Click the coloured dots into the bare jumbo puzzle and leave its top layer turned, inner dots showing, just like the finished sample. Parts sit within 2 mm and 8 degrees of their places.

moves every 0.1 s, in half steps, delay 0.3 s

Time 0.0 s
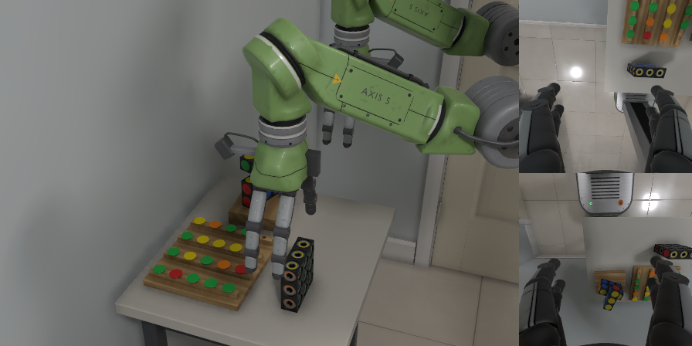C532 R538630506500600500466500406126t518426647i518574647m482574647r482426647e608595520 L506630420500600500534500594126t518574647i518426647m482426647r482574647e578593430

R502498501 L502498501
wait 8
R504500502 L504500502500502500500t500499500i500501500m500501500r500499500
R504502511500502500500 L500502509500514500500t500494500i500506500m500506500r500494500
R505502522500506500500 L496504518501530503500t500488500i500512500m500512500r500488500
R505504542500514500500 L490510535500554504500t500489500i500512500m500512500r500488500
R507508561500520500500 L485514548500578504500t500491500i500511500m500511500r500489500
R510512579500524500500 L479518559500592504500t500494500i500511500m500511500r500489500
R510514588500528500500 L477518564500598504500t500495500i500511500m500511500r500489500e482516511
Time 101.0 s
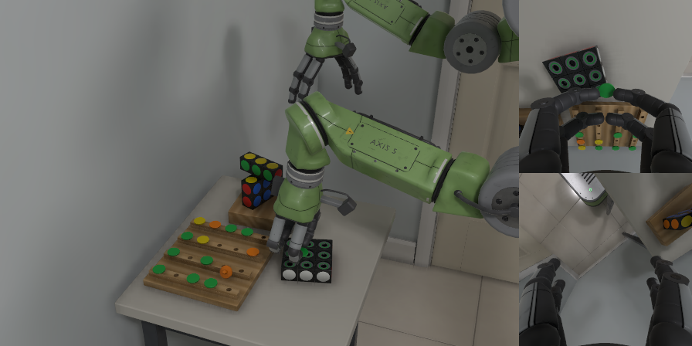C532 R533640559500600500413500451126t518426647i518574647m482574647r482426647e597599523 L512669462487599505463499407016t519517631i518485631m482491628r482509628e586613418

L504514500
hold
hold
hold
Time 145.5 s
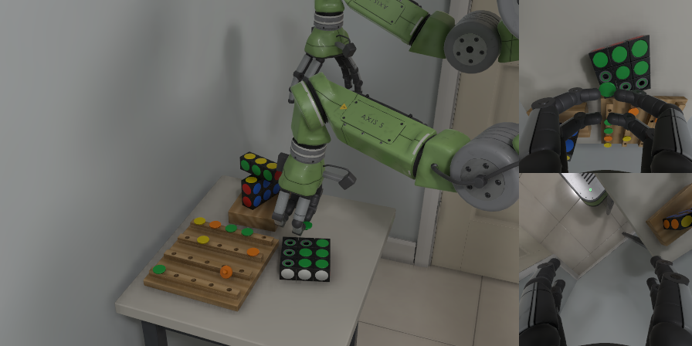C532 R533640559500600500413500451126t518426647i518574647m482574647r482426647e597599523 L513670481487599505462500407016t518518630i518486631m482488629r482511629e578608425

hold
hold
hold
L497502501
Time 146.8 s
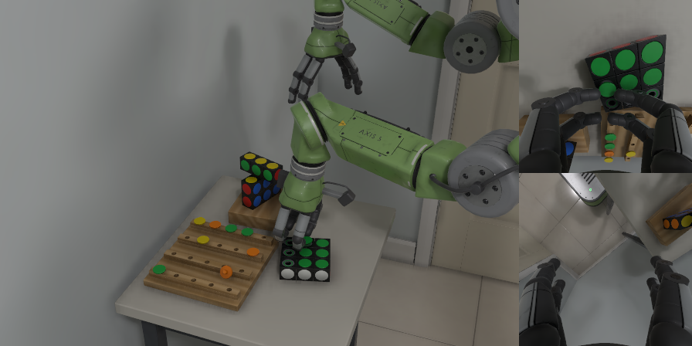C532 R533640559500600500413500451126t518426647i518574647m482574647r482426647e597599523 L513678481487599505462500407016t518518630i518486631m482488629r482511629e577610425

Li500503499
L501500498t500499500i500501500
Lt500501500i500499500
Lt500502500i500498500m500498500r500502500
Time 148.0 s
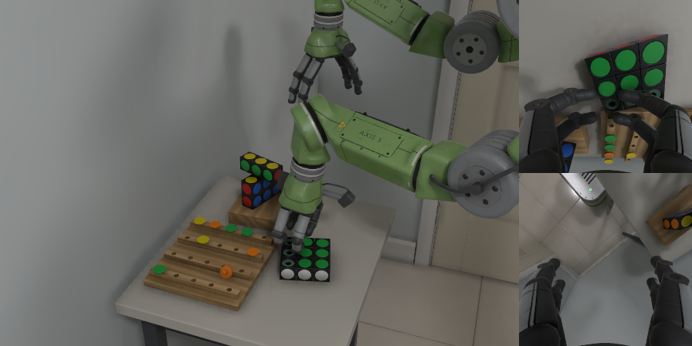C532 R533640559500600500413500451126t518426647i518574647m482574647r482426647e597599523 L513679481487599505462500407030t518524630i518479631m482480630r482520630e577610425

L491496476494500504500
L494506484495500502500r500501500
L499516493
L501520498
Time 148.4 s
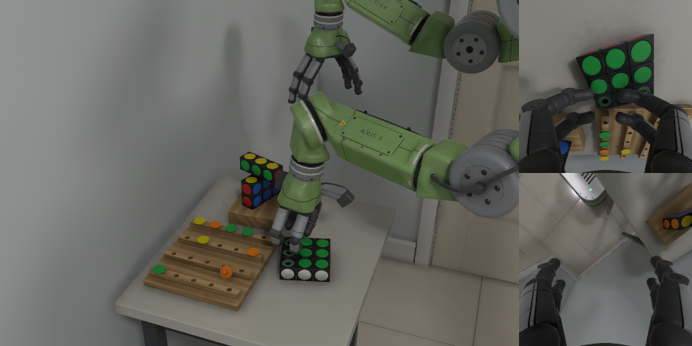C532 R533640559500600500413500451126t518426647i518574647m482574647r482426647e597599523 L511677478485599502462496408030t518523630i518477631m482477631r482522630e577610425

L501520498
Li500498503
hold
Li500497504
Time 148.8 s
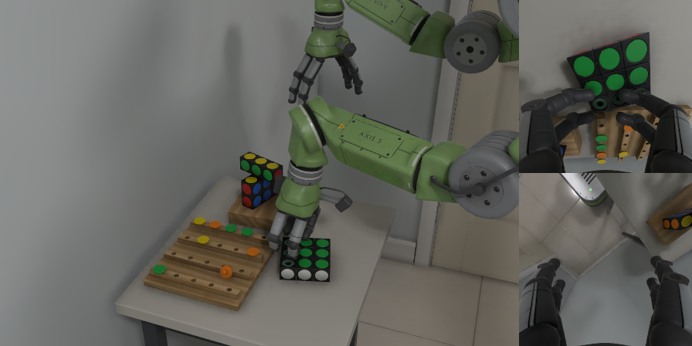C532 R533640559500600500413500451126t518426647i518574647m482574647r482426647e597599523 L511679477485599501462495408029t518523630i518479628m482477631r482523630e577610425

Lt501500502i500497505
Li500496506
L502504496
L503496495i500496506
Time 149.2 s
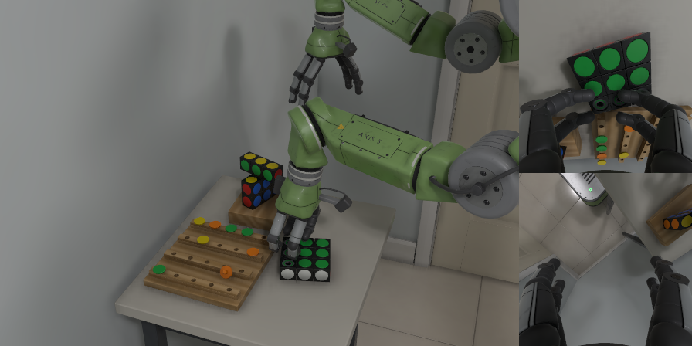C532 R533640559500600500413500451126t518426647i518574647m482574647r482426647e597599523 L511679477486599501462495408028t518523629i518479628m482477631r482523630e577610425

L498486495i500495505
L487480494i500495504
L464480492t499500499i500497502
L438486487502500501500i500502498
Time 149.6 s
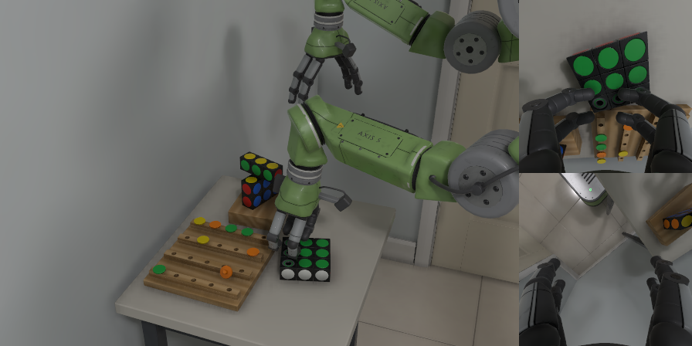C532 R533640559500600500413500451126t518426647i518574647m482574647r482426647e597599523 L511678477486599500462495408030t519523631i518478631m482477631r482523630e577610425

L415494483503500499500i500503497
L402498479i500503497
L397498479502500501500
L397498479502500501500
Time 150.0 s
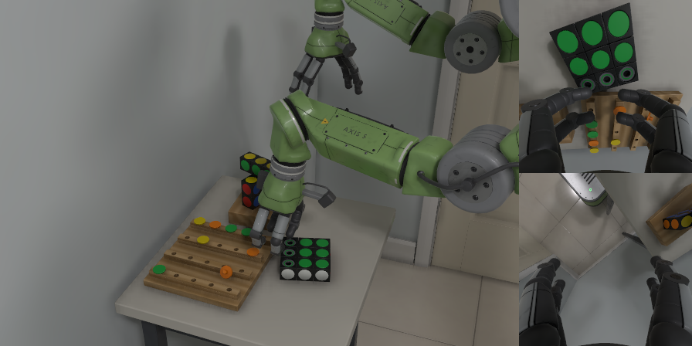C532 R533640559500600500413500451126t518426647i518574647m482574647r482426647e597599523 L501675475486599501462496408032t518523631i518475633m482477631r482523630e573609427

L396498476504500502500
L396496476
L397498479502498501500
L397498479502498501500
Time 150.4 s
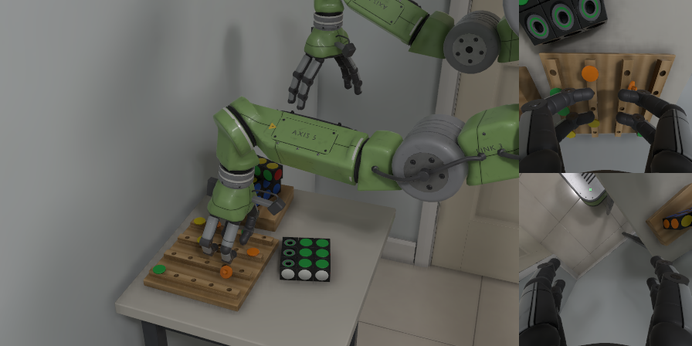C532 R532640559500600500413500451126t518426647i518574647m482574647r482426647e597599523 L479675470487599503462497408030t518523630i518477631m482477631r482523630e559608433

L405500481502500501500
L417502484
L444506487502500501500
L470510493
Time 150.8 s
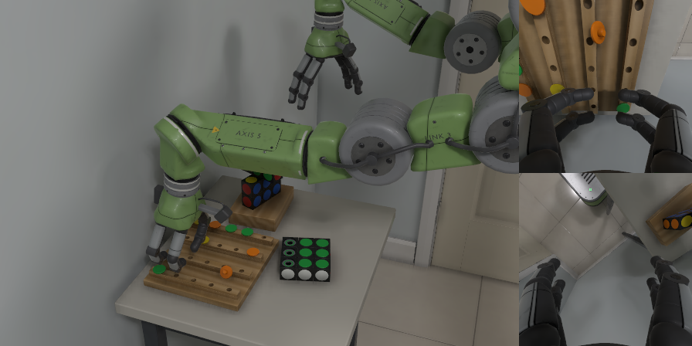C532 R533640559500600500413500451126t518426647i518574647m482574647r482426647e597599523 L458675465487599504463499407030t518523630i518477631m482477631r482523630e540603436

L493512497
L500506500
L502502501
L502500501
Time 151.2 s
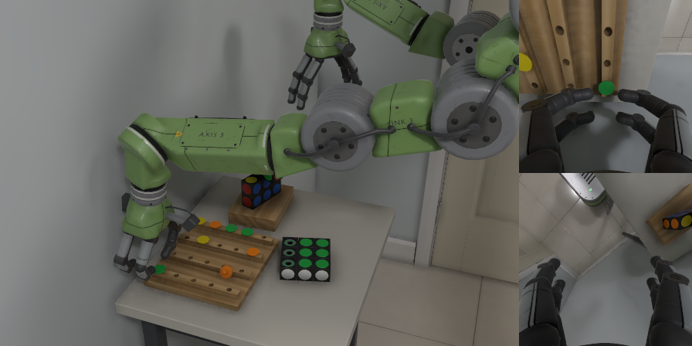C532 R532640559500600500413500451126t518426647i518574647m482574647r482426647e598599523 L447677463488599505462500407030t518523630i518477631m482477631r482523630e527598437

hold
hold
L504504500t500498500i500503500m500503500r500497500
L504508500t500492500i500505500m500505500r500492500
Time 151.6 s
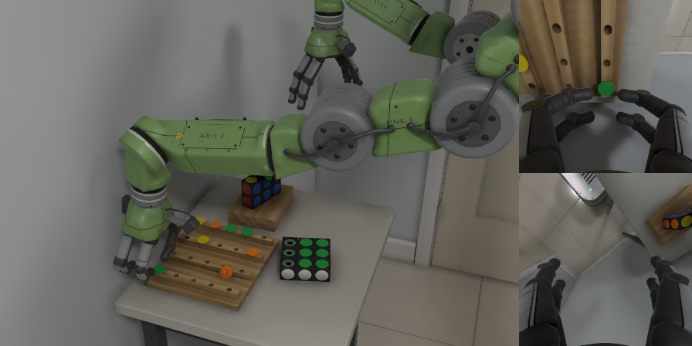C532 R533640559500600500413500451126t518426647i518574647m482574647r482426647e597599523 L447678463487599505462500407030t518523630i518477631m482477631r482523630e527598437

Lt500490500i500505500m500505500r500493500
Lt500497500i500505500m500505500
Lt500504500i500505500m500505500r500496500
Lt500503499i500501499m500501500r500499500
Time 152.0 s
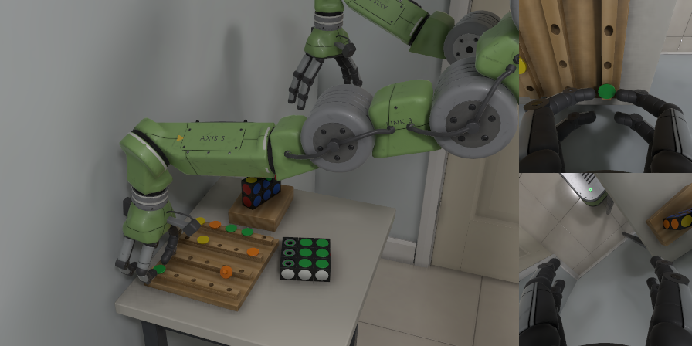C532 R533640559500600500413500451126t518426647i518574647m482574647r482426647e597599523 L447679463487599505462500407022t518518631i518480631m482480631r482519630e527598437

Lt500499498i500503498m500503498r500497498
Lt500497498i500504497m500503497r500496497
L503498499t500496499i500505498m500505498r500495498
hold
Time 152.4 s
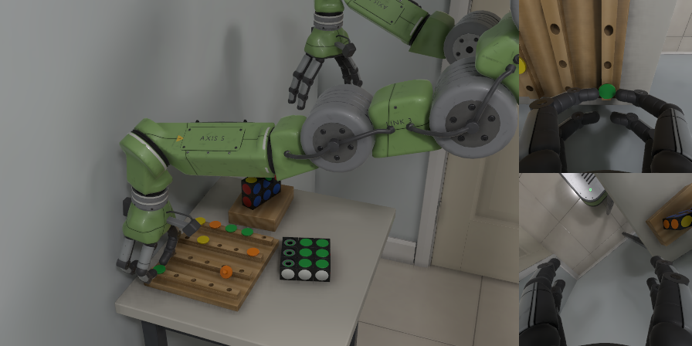C532 R533640559500600500413500451126t518426647i518574647m482574647r482426647e597599523 L447679463487599505462500407020t518520630i518484631m482484631r482515630e527598437

Lt500496500i500505499
L503496499t500497500i500503500m500499501r500501501
L503482499
L504468500
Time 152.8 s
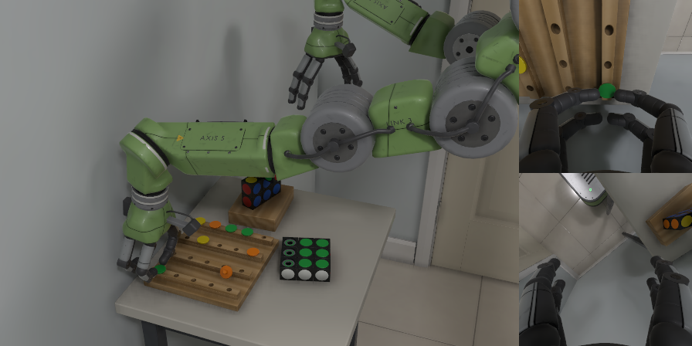C532 R533640559500600500413500451126t518426647i518574647m482574647r482426647e597599523 L447679463487599505462500407017t518518630i518485630m482489628r482510628e527598437

L513460500i500503498
L530464501
L558478503
L582492503t501498498i500504498
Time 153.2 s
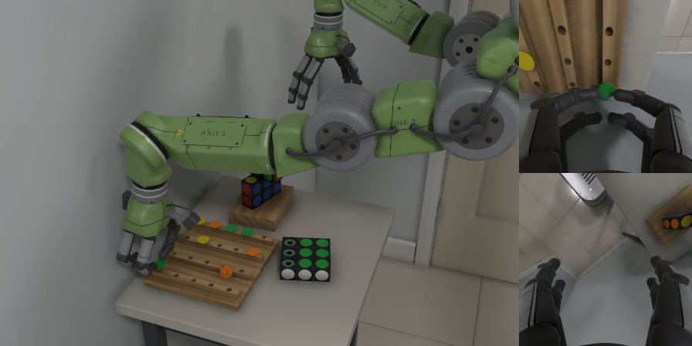C532 R532640559500600500413500451126t518426647i518574647m482574647r482426647e597599523 L448675463487599505462500407017t518517631i518484631m482488629r482511629e528598437

L600498502i500505498m500501500r500499500
L606498505t500497498m500502499r500498499
L608500504i500506497
L608502504t500496498i500507497m500502499r500498499
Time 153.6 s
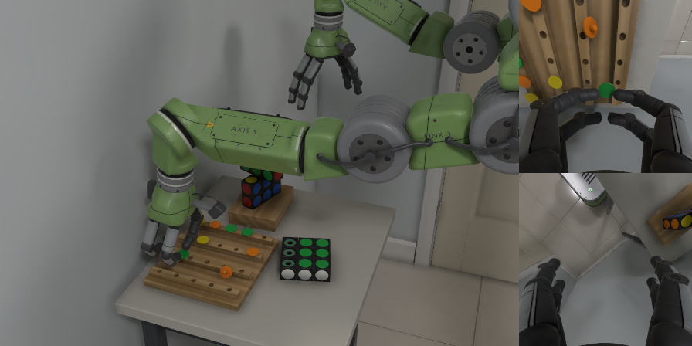C532 R533640559500600500413500451126t518426647i518574647m482574647r482426647e597599523 L461671464487599505463500407017t518517631i518484631m482488629r482511629e539601435

L608502504
L606502505
L599502504e573510470
L587506503
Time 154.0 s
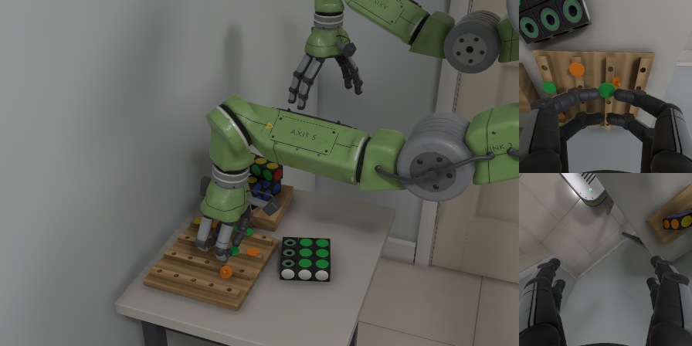C532 R533640559500600500413500451126t518426647i518574647m482574647r482426647e597599523 L483671465486599505463500407017t518518630i518485631m482490628r482509628e559606430

L561512502
L532516502
L513514500i500505497m500499500
L504508500t500498499i500503498m500497501r500502501
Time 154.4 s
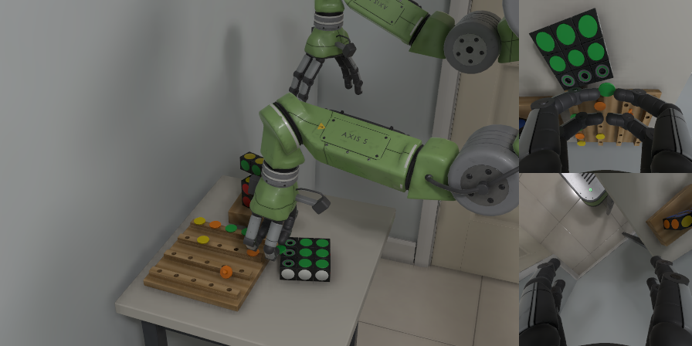C532 R533640559500600500413500451126t518426647i518574647m482574647r482426647e597600523 L502672467486599505463500407017t519518630i518485631m482490628r482509628e575608424

L503504499r500503501
hold
hold
hold
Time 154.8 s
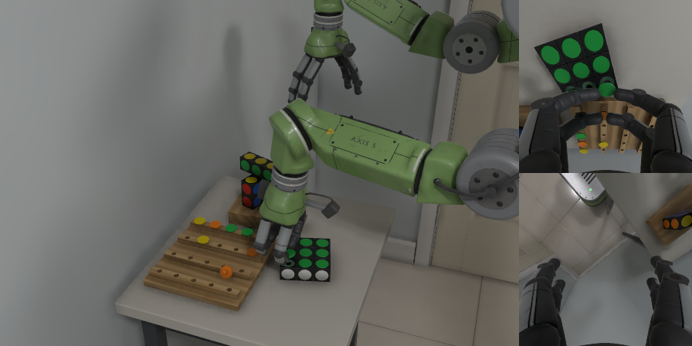C532 R532640559500600500413500451126t518426647i518574647m482574647r482426647e597600523 L504674467487599505463500407017t519518631i518485631m482489628r482509628e578609423

L501502498502500505500
L501506498502500510500
L501512498503500508500
L501516498502500505500
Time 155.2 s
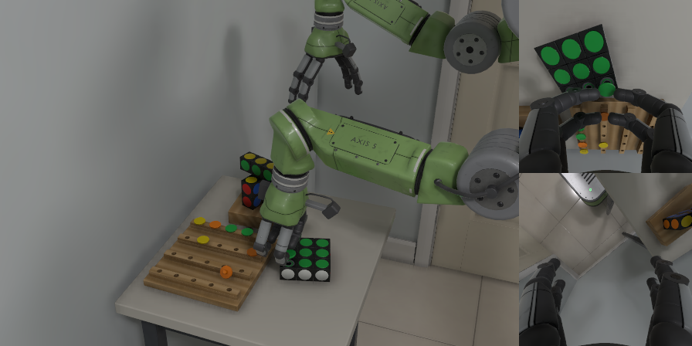C532 R533640559500600500413500451126t518426647i518574647m482574647r482426647e597600523 L505674467487599505463500407017t519518631i518485630m482488629r482511629e578609423

L501514498
L501510498
hold
hold
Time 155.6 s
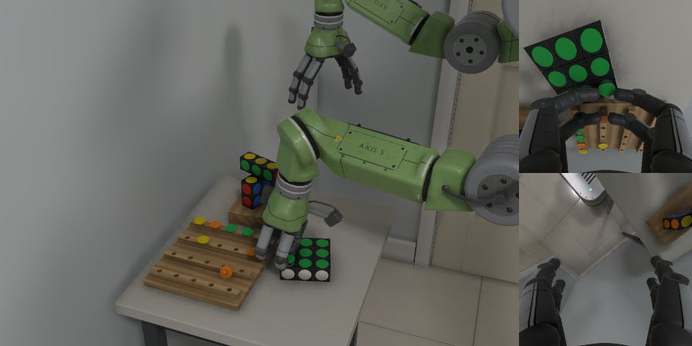C532 R533640559500600500413500451126t518426647i518574647m482574647r482426647e597600523 L504677467482598507463499407017t519518631i518485630m482488629r482512629e581610421

Lt500496499i501504499m500502500r500498500
Li501504499
Lt500497499i501503499m500501500r500499500
L502500501t500500499i500502499m500499500r500501500
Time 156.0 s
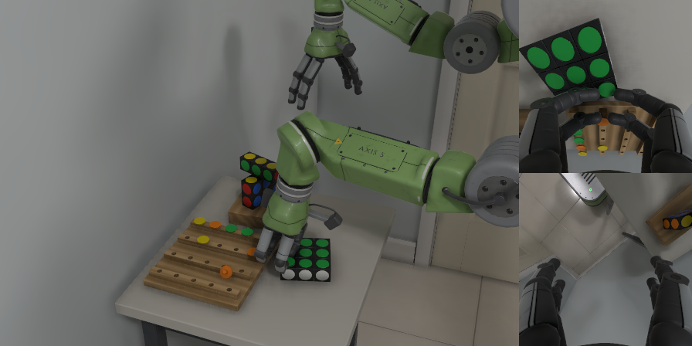C532 R533640559500600500413500451126t518426647i518574647m482574647r482426647e597600523 L504678467482598507463499407017t519518631i518485630m482488629r482511629e581610421

L502502501t500501499i500500499m500498500r500502500
Lt500502499i500499499m500497500r500503500
Lt500503500i500497500m500497500r500503500
Lt500503500i500496500m500496500r500504500
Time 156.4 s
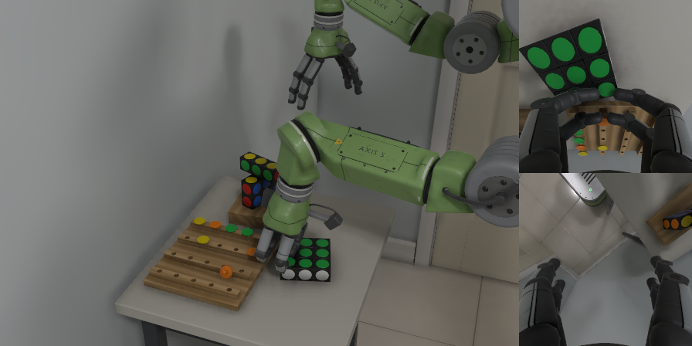C532 R533640559500600500413500451126t518426647i518574647m482574647r482426647e597600523 L504678467482598507463499407017t519517631i518485631m482488629r482511629e581610421

Lt500506500i500493500m500493500r500508500
L501498498i500492500m500493501r500508501
L503496499t500503500i500493500m500494501r500507501
L503492503501500498500t500500501r500504501
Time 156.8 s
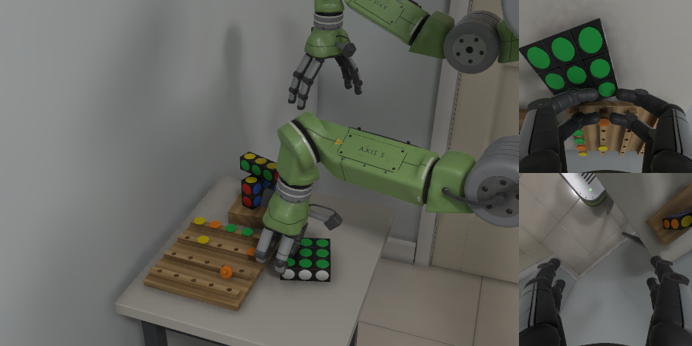C532 R533640559500600500413500451126t518426647i518574647m482574647r482426647e597600523 L504678467482598507463499407022t519520630i518482630m482485629r482514629e581611421

L504490511503500495500i500500501m500498501r500502501
L505492518504500491500i500502501
L507498519505500489500t500499500
L506508511503500493500
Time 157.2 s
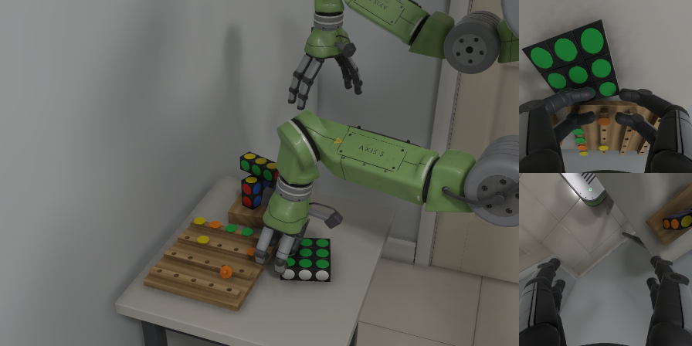C532 R533640559500600500413500451126t518426647i518574647m482574647r482426647e597600523 L504678467483598507463500407033t519524631i518475630m482478630r482522630e581610421

L503516503502500496500
L503520499
L503520499
hold
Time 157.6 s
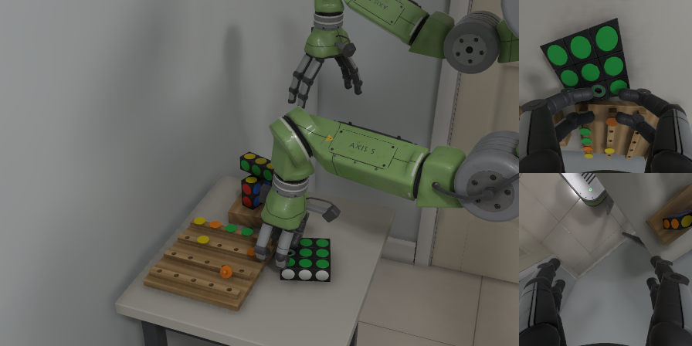C532 R533640559500600500413500451126t518426647i518574647m482574647r482426647e597600523 L505678471489599510463505407030t519523630i518477631m482478631r482523630e578610423

Lt499501503
hold
Lt499502504
hold
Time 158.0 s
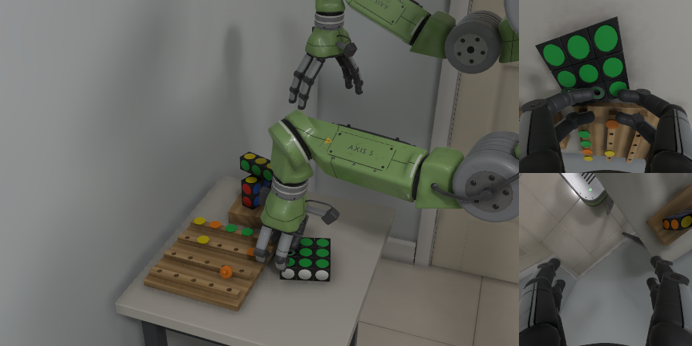C532 R533640559500600500413500451126t518426647i518574647m482574647r482426647e597600523 L505679471489599510463505407029t519522628i518477630m482478631r482523630e577610424

L503506499t500502505
L503494499t500503505i500499501
L499476502t500503505
L490460508502496501500
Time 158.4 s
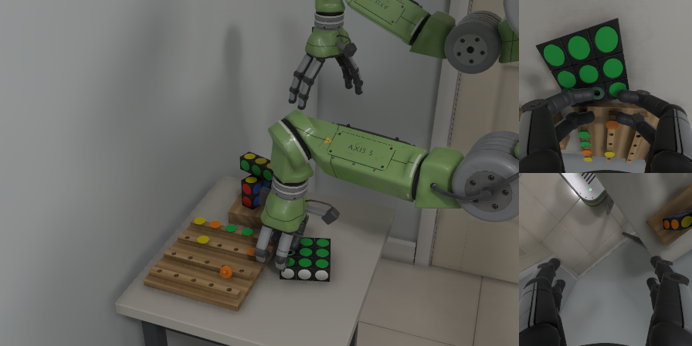C532 R533640559500600500413500451126t518426647i518574647m482574647r482426647e597600523 L505679471489599509463504407028t518522628i518478630m482478631r482523630e577610424

L469442523500486500500t500500499
L449436538497476501500t500499497
L430452551496468500500
L420476558496464500500
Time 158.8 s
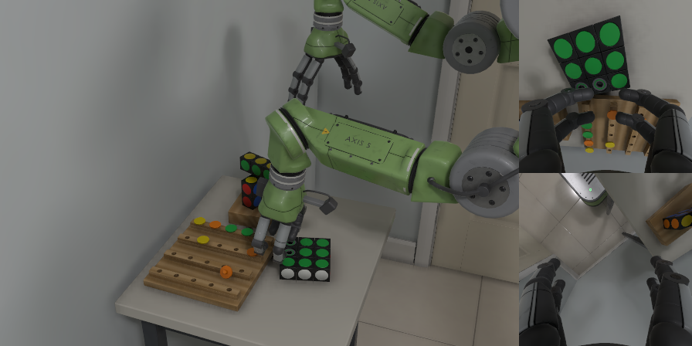C532 R532640559500600500413500451126t518426647i518574647m482574647r482426647e597600523 L504673472489599509465505406032t518525634i518477631m482478631r482523630e576609424

L420494560495464502500
L426506556497466503500t500499500
L445524543498474504500
L466542526498482504500
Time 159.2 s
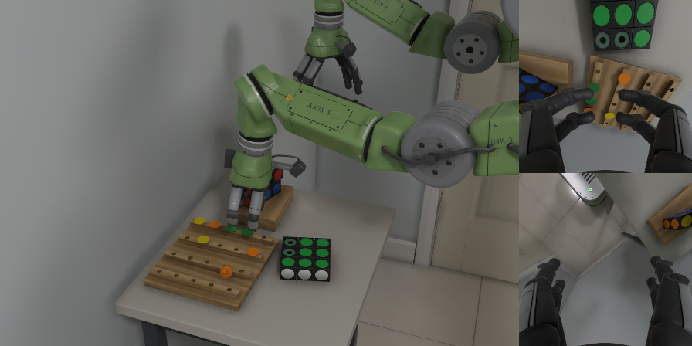C532 R533640559500600500413500451126t518426647i518574647m482574647r482426647e597600523 L488665482488599503488502401031t518524631i518477631m482478631r482523630e562603434

L486550511
L497546501
L502534496502500501500
L502520496
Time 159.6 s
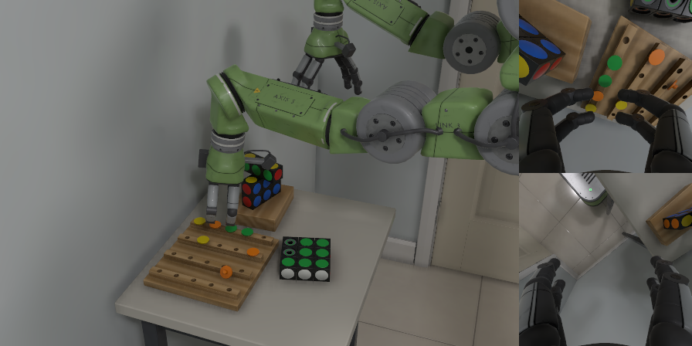C532 R533640559500600500413500451126t518426647i518574647m482574647r482426647e597600523 L477672490487599499505499400030t518523631i518477631m482478631r482523630e549600445

L501508498
hold
hold
hold
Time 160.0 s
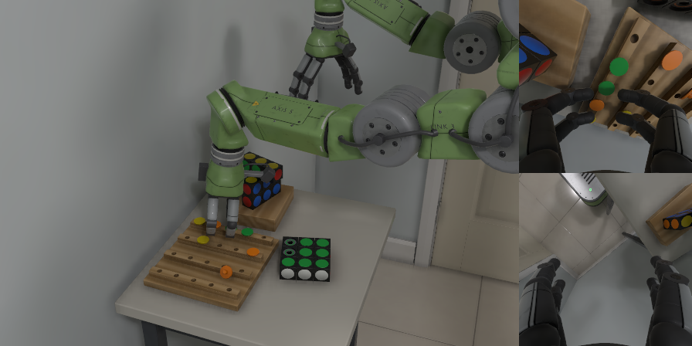C532 R533640559500600500413500451126t518426647i518574647m482574647r482426647e597600523 L477678490486599499505500400030t518523631i518477631m482478631r482523630e547602446

L503504499t500495500i500506500m500505500r500495500
L503508499
Lm500505500r500495500
L501502498t500497500i500506499m500505500r500495500
Lt500503500m500505500r500495500
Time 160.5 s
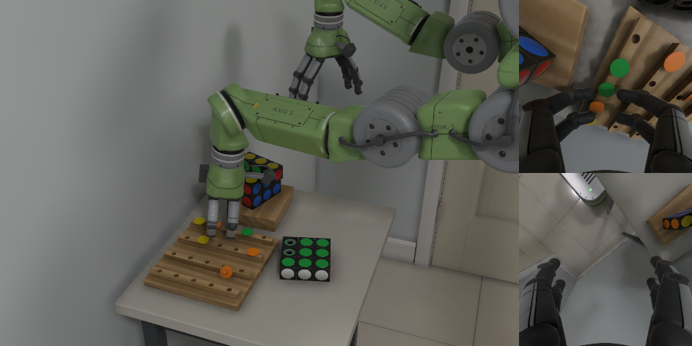C532 R533640559500600500413500451126t518426647i518574647m482574647r482426647e597600523 L477679491486599499505500400025t518520631i518479631m482479631r482521630e547603446

Lt500501499i500502499m500501499r500499499
Lt500499498i500504498m500503498r500497498
hold
Lt500496499i500506498m500504499r500496499
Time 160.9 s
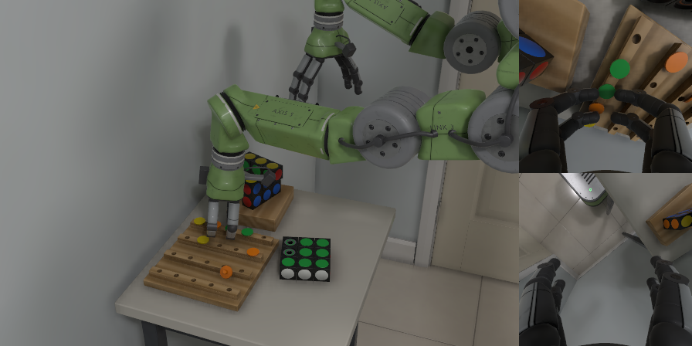C532 R533640559500600500413500451126t518426647i518574647m482574647r482426647e597600523 L477679490486599499505500400019t518519631i518484631m482485631r482515630e547603446

hold
Lt500496499m500503499r500497499
L501496498
L501484498i500506498r500499500
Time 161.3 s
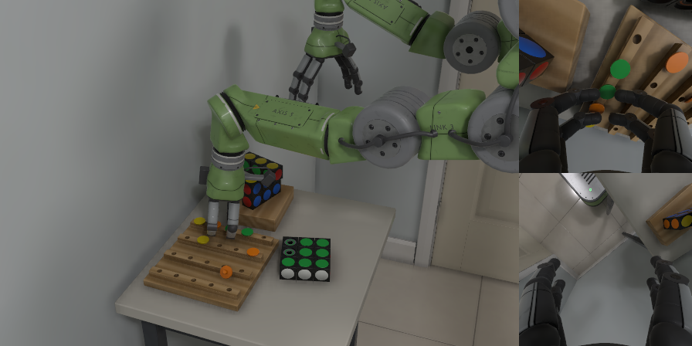C532 R533640559500600500413500451126t518426647i518574647m482574647r482426647e597600523 L477679491486599499505500400017t518518630i518485630m482488629r482512629e547603446

L503466497
L510444493t501495498i500507497m500502500r500499500
L520432485t501496499i500505498m500500501r500500501
L542444471m500499501r500501501
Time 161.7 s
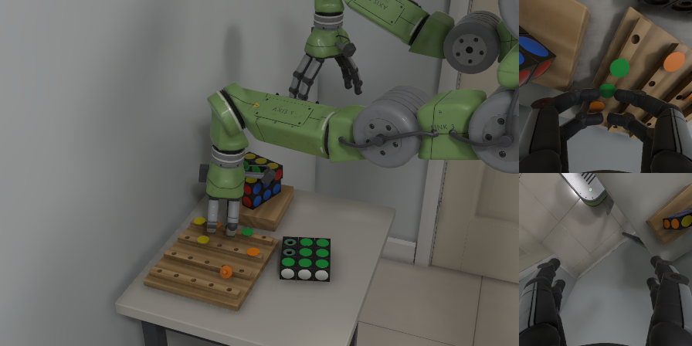C532 R533640559500600500413500451126t518426647i518574647m482574647r482426647e597600523 L477677490486599499505500400017t518518630i518485631m482490628r482510628e547603446

L562468456i500506498m500499501r500501501
L579488444r500499500
L585500440t499495497i500507496m500501499
L581516445i500508496m500502499r500498499
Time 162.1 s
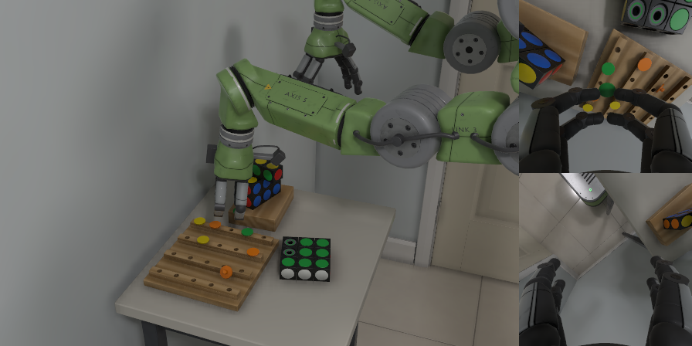C532 R533640559500600500413500451126t518426647i518574647m482574647r482426647e597599523 L483666487486599499505500400016t519518631i518485631m482490629r482510629e553601442

L569530450
L547538464
L526536481t501496498i500506497m500499500r500501500
L511528494i500505498m500498501r500502501
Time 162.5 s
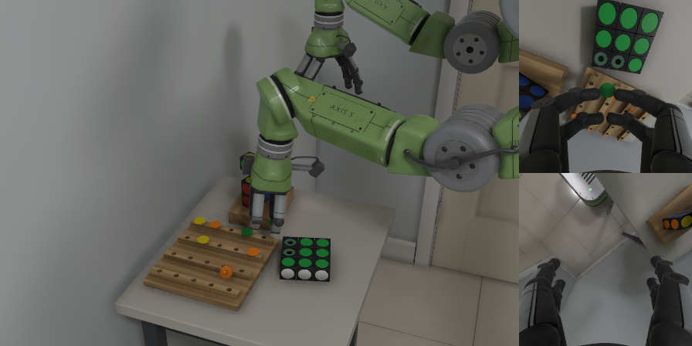C532 R533640559500600500413500451126t518426647i518574647m482574647r482426647e597599523 L500667476486599500505500400016t518518631i518485631m482491628r482509629e569603430

L505518498
hold
hold
L501498498
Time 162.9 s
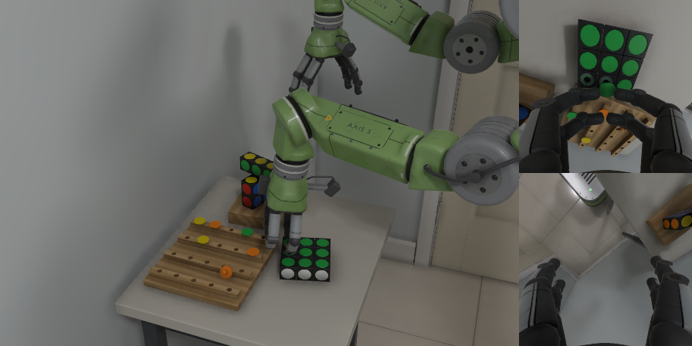C532 R533640559500600500413500451126t518426647i518574647m482574647r482426647e597600523 L505674472486599499505500400016t519518631i518485631m482491629r482510629e575605426

hold
hold
hold
L500502500
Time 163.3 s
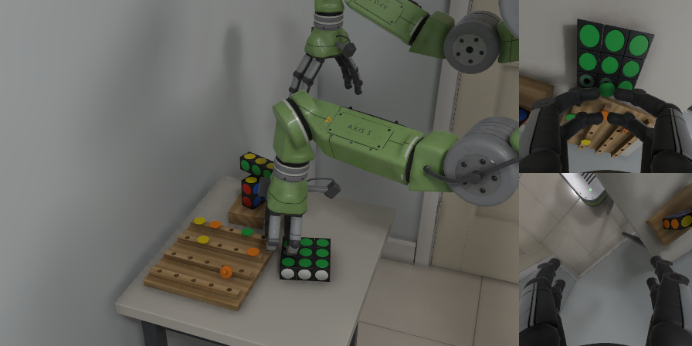C532 R533640559500600500413500451126t518426647i518574647m482574647r482426647e597600523 L505674472486599499505500400016t519518631i518485632m482490629r482510629e575606426

L500508500
L500514500
L500516500
L501514498
L501510498
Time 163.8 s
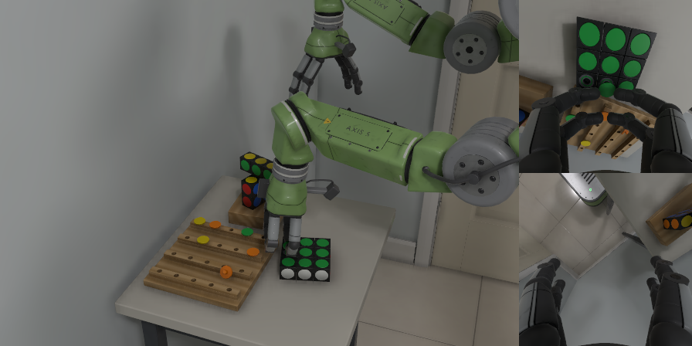C532 R533640559500600500413500451126t518426647i518574647m482574647r482426647e597600523 L505676472486599499505500400016t519518631i518485632m482490629r482510629e575606426

hold
Lt499497498i501506497
Li501505497
Li501505497
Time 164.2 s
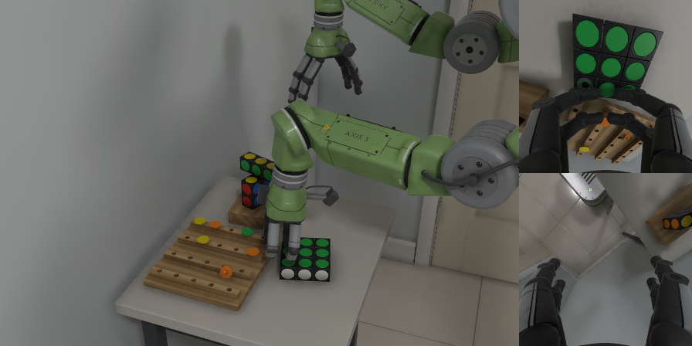C532 R533640559500600500413500451126t518426647i518574647m482574647r482426647e597600523 L504678472486599499505500400016t519518631i518485632m482490629r482510629e574607426

Lt500498499i501504498
L501500498t500499500i500501500
L501502498t500501500i500499500
Li500498500m500498500r500502500
